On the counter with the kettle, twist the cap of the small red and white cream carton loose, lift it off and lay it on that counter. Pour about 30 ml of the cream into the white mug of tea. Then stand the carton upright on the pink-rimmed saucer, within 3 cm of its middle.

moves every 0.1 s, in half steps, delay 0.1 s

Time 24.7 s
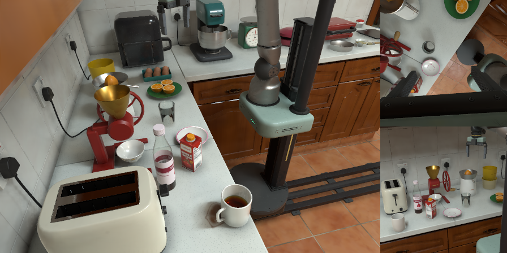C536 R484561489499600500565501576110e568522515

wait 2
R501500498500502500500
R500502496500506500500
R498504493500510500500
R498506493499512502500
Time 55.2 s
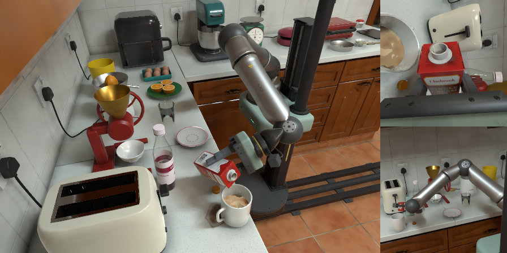C536 R509626371412542479456410505054e533562459

hold
hold
hold
hold
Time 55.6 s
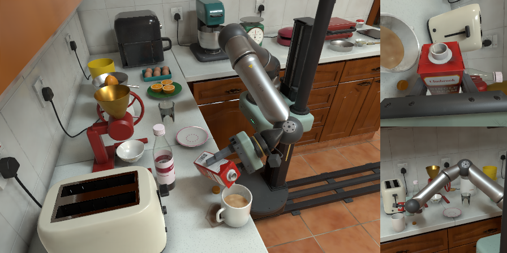C536 R509626371412542479456410505054e533562459

hold
hold
hold
hold
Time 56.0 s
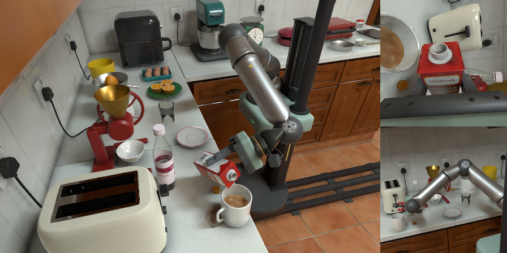C536 R509626371412542479456410505054e533562459

R499500502495500496500
R499502502488500491500
R497502501482500486500
R499500502477500482500
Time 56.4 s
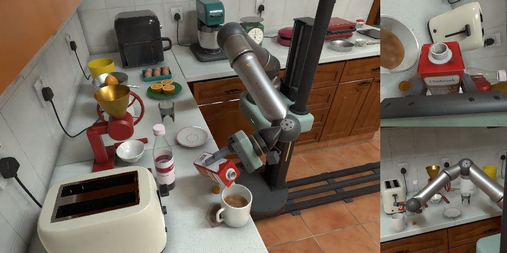C536 R509627371414545477452413511054e532562461

R496502505474500479500
R495502507472500478500e467494539
R494506509472500478500
R492508510472500478500
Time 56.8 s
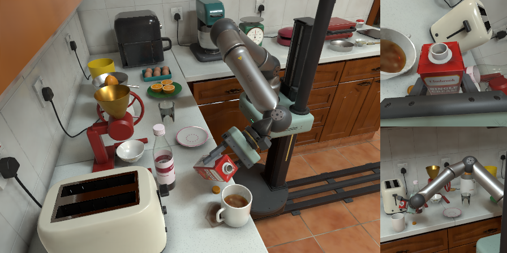C536 R508627372421552467439425527054e527560468

R492510510470500477500
R492510510471500476500
R492510510473500476500e463508544
R494510510472500478500e461514543
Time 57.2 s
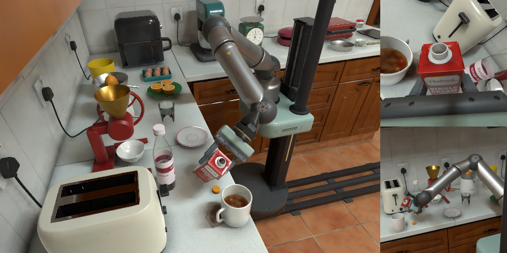C536 R506629374431556455428445542054e520559477

R494512509472500478500
R494510509472500478500
R491510518473506481500
R489506532475514486500
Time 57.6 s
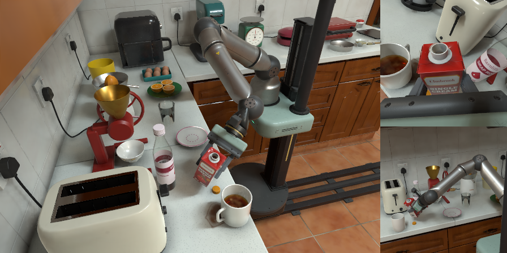C536 R505632376440556443421468552054e512562486

R487500549480522490500e484506530
R486496561485530494500e492498527
R483494569488534497500e499492519
R483494569490536498500e502488518
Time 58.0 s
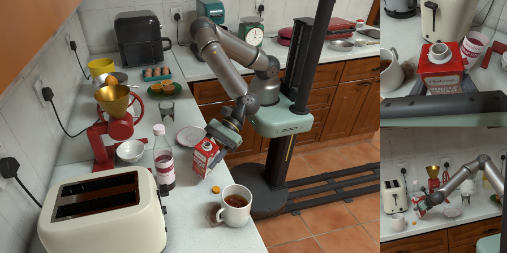C536 R502632388433552447431482570054e509563493

R483494571489536496500e502490518
R483496571489534496500
R485494571490534498500
R485494569490534498500e502490516
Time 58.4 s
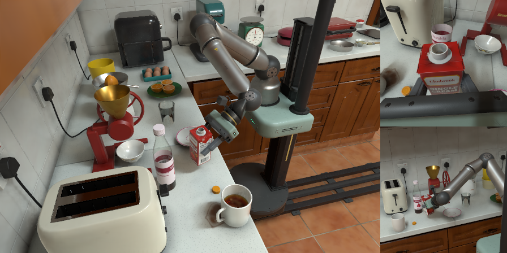C536 R499631403423550461451491587054e509561498

R488496564490532498500e499496514
R486496557491530496500e499496514
R491496544493524497500e502496512
R494498532496516499500e502496507
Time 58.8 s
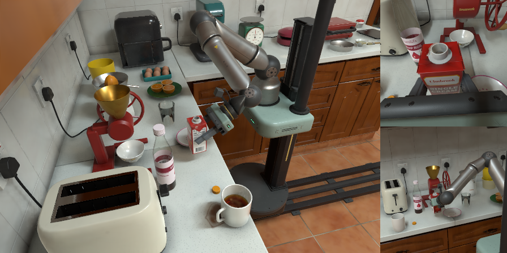C536 R496630416417550476472499596054e509559502

R498498516498508499500
hold
R500500500
hold
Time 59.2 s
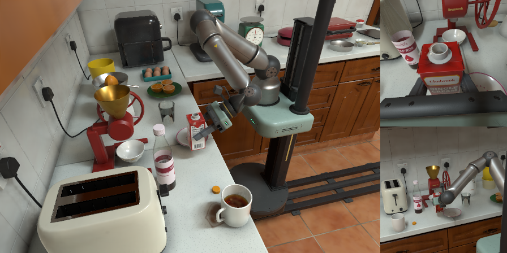C536 R496630420416550480477500597054e509559503

R500500504
R498502521500506500500
R494504543500512500500
R489508565500518500500e499496525
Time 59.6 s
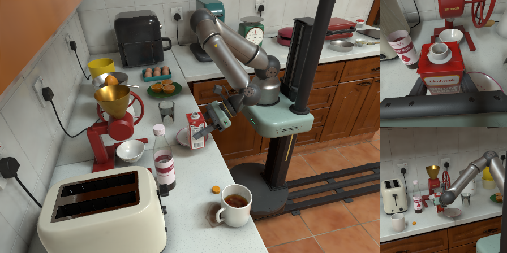C536 R495631423415550482480500598054e509558504

R487512581500522500500e496500531
R486516583500524500500e496500531
R488520575500522500500e497500525
R492528553500514500500e494510510
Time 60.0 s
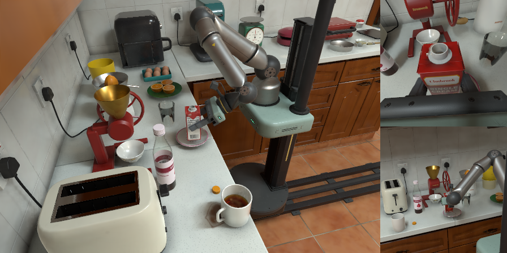C536 R493634440413550496496501600054e509557510

R496532526502508501500e489516496
R499528508e490518487
R501520503
R502510501
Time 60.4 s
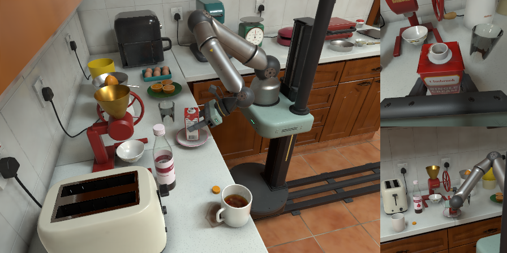C536 R492639445413550501501500600054e507560511

R501504498500500500530
hold
hold
hold
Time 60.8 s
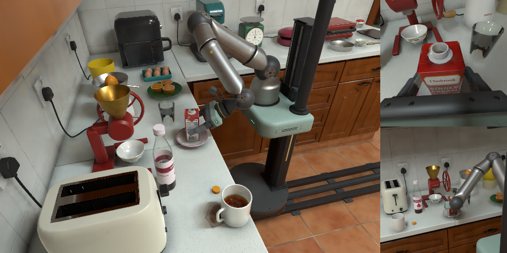C536 R492641445413550501501500600084e506561510

hold
hold
R517482500e513478499
R534462501e542446493
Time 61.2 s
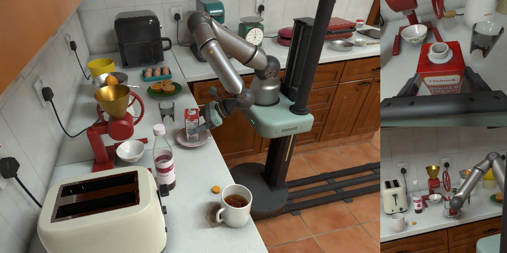C536 R492641445413550501502500600084e506561510

R548444499e553436497
R549438500e546448508
R542444502e534462511
R530458499
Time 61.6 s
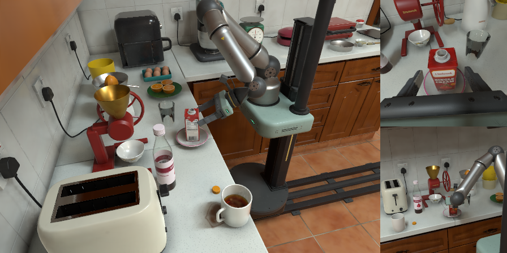C536 R502628445413550501501500600084e516550510

R515478500500500500500
R504492500
hold
hold
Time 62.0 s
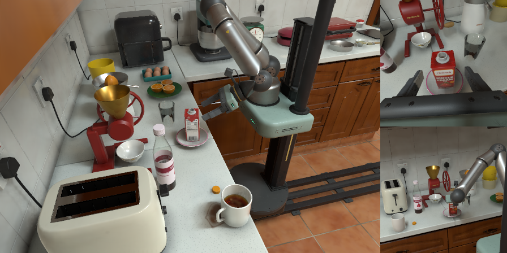C536 R506624445413550501501500600084e519546511

hold
hold
hold
hold
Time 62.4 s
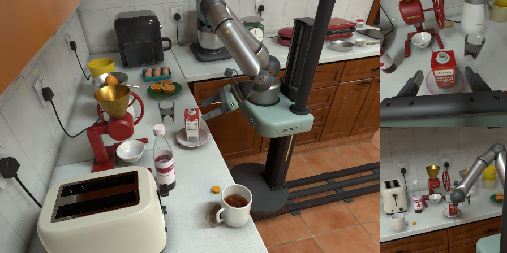C536 R505624445413550501501500600084e519546511

hold
hold
hold
hold
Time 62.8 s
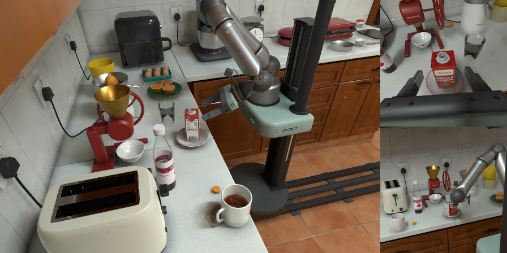C536 R505624445413550501501500600084e519546511

hold
hold
hold
hold
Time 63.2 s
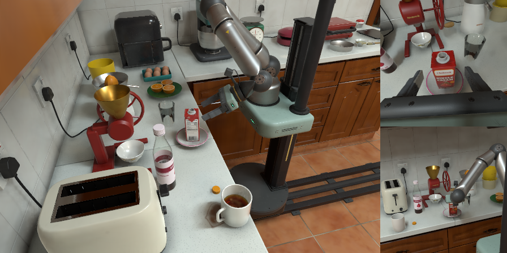C536 R505624445413550501501500600084e519546511

done
